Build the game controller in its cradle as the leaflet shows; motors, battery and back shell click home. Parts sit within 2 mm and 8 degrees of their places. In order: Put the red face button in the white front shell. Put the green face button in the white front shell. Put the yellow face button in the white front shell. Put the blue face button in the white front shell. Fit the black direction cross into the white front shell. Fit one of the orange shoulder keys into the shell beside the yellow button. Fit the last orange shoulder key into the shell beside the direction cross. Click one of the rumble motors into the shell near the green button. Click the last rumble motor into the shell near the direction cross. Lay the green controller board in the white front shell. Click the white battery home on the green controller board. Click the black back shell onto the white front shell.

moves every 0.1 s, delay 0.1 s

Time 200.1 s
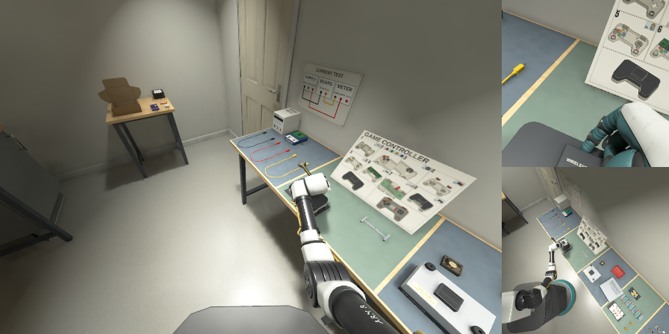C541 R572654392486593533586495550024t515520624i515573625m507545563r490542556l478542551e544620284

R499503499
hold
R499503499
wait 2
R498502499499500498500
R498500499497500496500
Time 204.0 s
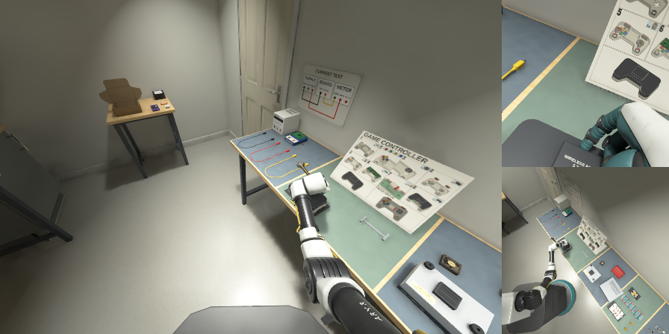C541 R573655393487594531586495551022t518522624i514574625m507545563r490542556l478542551e544619287

Rt502537486
hold
R499520497t502540484i505459482
R499521497t501541483i504458481
R499522497i505458481
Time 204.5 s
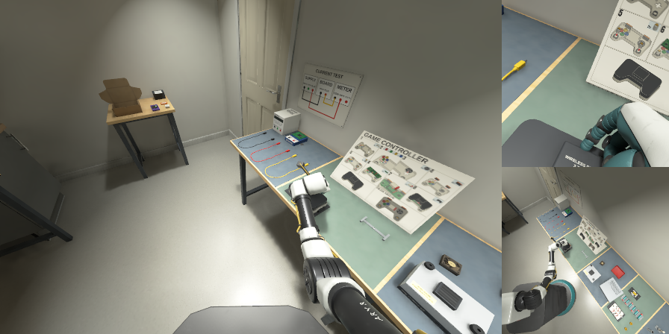C540 R573655393487594531586495551022t519522624i517574626m507545563r490542556l478542551e545619287

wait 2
R500523497t502544481i506454479
R500524496t503544480i507453478
hold
Rt502544480
R501524497
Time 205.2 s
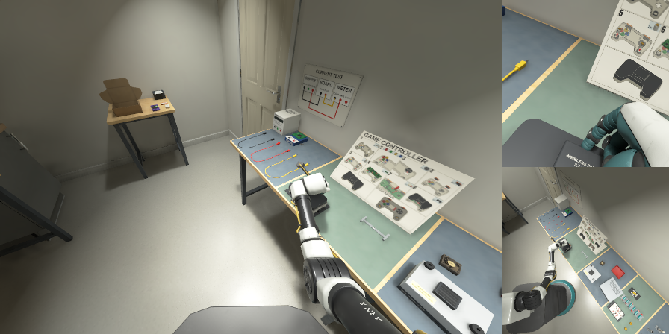C540 R573655394487594532586495551021t519524623i516576625m507545563r490542556l478542551e545619287

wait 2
R501521498t501537485i505458483
R500517499t500532489i504462487
R500514500t500529491i504466489
R498510501t499527492i501469490
R497506503t498525493i498472491
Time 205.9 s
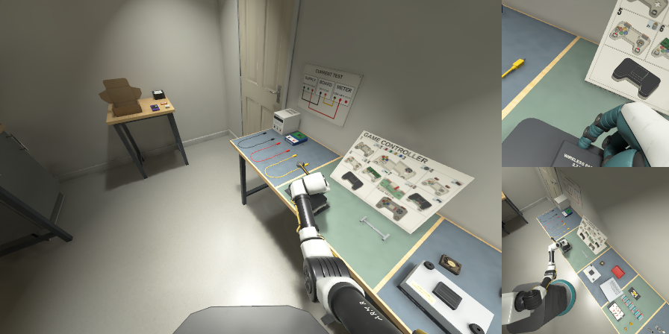C540 R573655393487594530586495551022t520522623i521574626m507545563r490542556l478542551e544619287

R497503503t498524494i499473492
R497500502t499523494i501474493
R497498502i502475493
R497497502t501523495i503476494
Rt503522495
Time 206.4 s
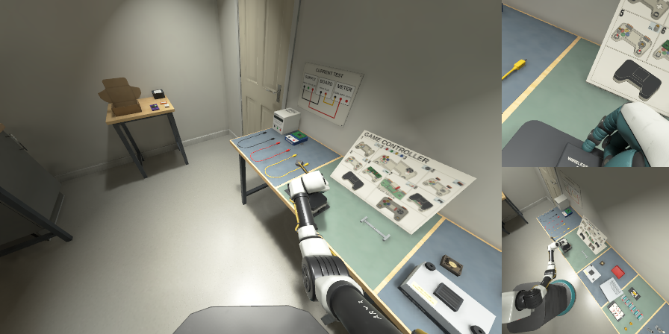C541 R572654393488595529586495550023t515522623i514574625m507545563r490542556l478542551e543618287

Rt503522495
R498498501501500499500i503477494
hold
R498498500
R499498499
R499496499
R499494499
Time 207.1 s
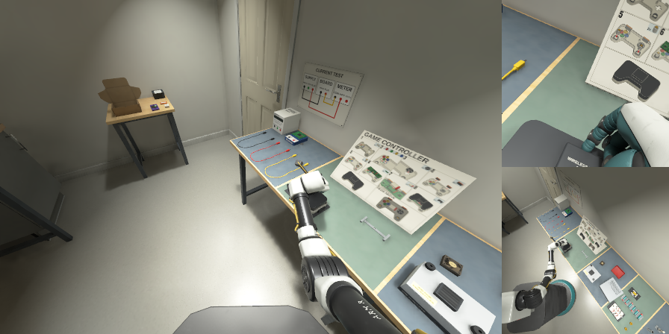C541 R572654393489595529586494550023t516521624i515574625m507545563r490542556l478542551e543618286

R499492499
R500492498
R501492497
R502495495500498500500
R502497495500497500500
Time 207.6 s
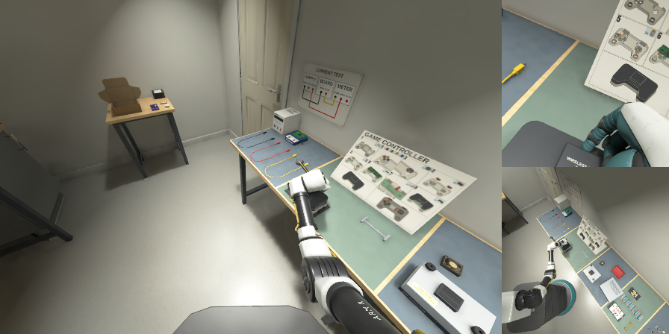C541 R572652392489595530586494550023t517521624i515574625m507545563r490542556l478542551e543619285

hold
hold
hold
R499493499502499501500
R498489498503498502500
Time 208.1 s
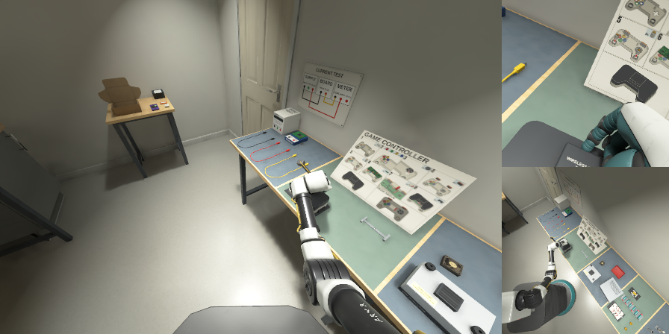C541 R572652391488595530585494553023t517521624i515574625m507545563r490542556l478542551e544620285

R495488496
R490490493501499501500t500522494
R478493486
R471496482
R477497486
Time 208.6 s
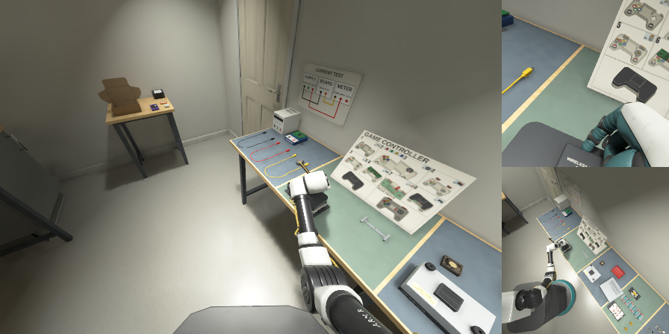C541 R567648387485594532584495554023t515521624i515574625m507545563r490542556l478542551e542622281

R490498493
hold
hold
R500498500
hold
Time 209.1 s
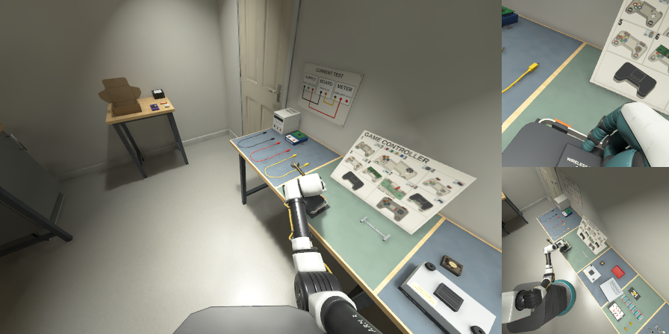C541 R563648385485594532584495554023t515521624i515574625m507545563r490542556l478542551e538624278

hold
R498498499
hold
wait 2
R514498509501501500500
R527499517501502501500
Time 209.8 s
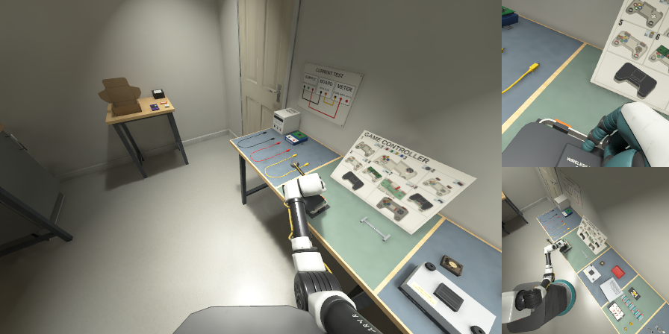C541 R563648385485594532584495554023t515521624i515574625m507545563r490542556l478542551e537623279

R527502516501502501500
R516505508
R505508502
R500508500
R498507499
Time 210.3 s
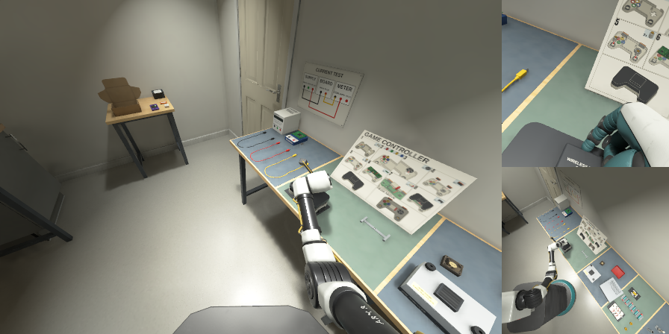C541 R572651391485593533585495552023t515521624i515574625m507545563r490543556l478542551e544621283

R498503499
R499500499
Rt503522494
hold
hold
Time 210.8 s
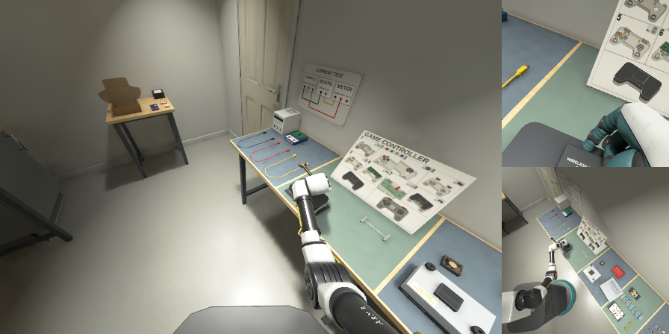C541 R572653391485593533585495552023t515521624i515574625m507545563r490542556l478542551e544621283

hold
hold
R500498498
hold
hold
R499498499
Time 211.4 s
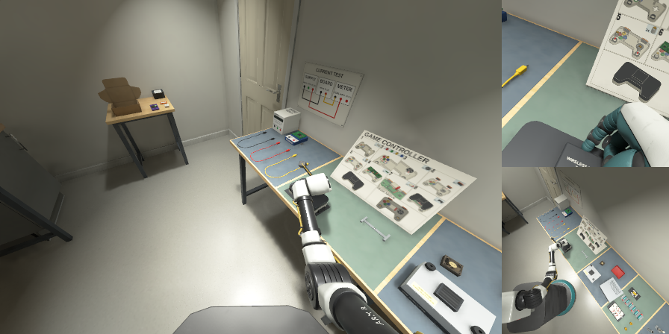C541 R572653391485593533585495552023t517521624i515574625m507545563r490543556l478542551e545621283

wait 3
R499498499500499500500
R499499499500498500500t500522494i503478495
R500499499
R500500499
R499500499
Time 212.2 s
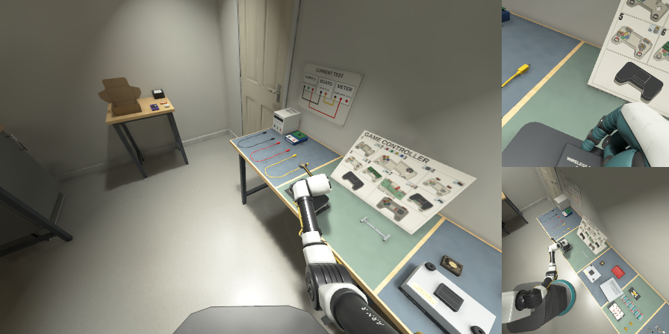C541 R572653391484593533584495554023t515522624i515575625m507545563r490543556l478542551e545621283

R499501499
R499501499
R499501499
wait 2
R499499499
R499498499500501499500t503522494
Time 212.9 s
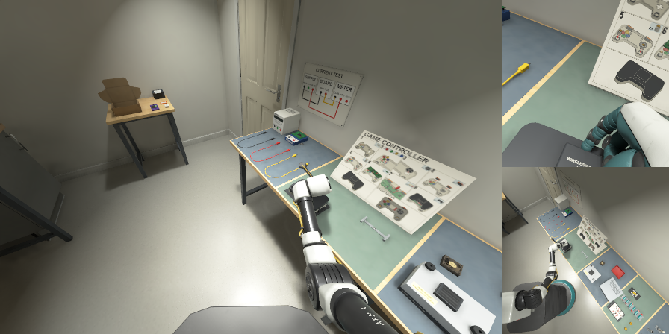C541 R572654391484593533584495554023t515522624i515575626m507545563r490543556l478542551e545621283

R499498499500502499500
R499498499500503500500
hold
hold
hold
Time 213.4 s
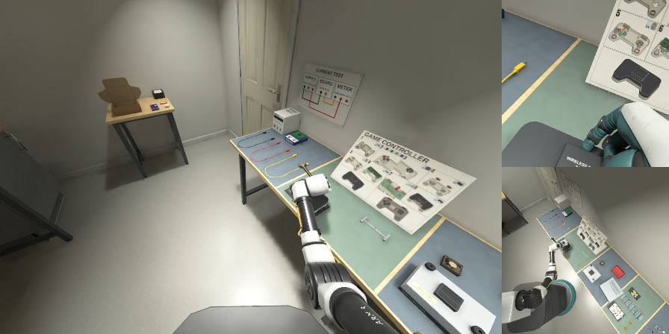C541 R572654391485593533586495551023t516522624i515575626m507545563r490543556l478542551e544621283

R499499499
R499501499
R499502498
hold
hold
R499501499500500499500
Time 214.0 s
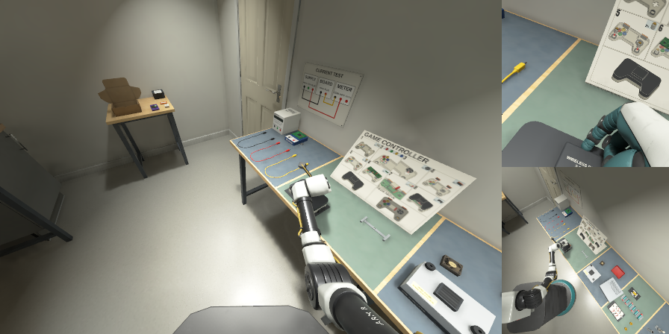C541 R573654391485593533586495551023t517522624i515575626m507545563r490543556l478542551e545621283

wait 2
R499504499t502527491i504470491
R499507498500499500500t502529491i504469491
R499510497
R499512497i503468490
R498512498
